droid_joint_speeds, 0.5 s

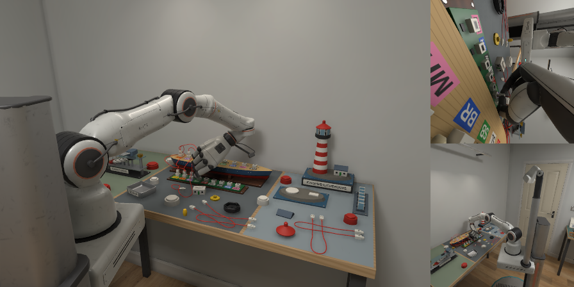R joints 32 71 45 -91 -150 30, 608 -188 35, 23 69 -68, -95 30 -1, 0, tips 24 55 154, 26 79 156, 10 65 89, -14 61 79, -32 60 72. Torso joints 554. Base. Camera -574 -410 534, 95 11 -29, 11 -99 -2

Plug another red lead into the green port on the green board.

[0.00, 0.06, -0.09, 0.14, -0.15, 0.16, 1.00, 0.001, -0.006, 0.004, 0.000, 0.007, 0.008, 0.000, 0.000, 0.000, 0.000, 0.000, 0.000, 0.000, 0.000, 0.000, 0.000, 0.000, 0.000, 0.000]
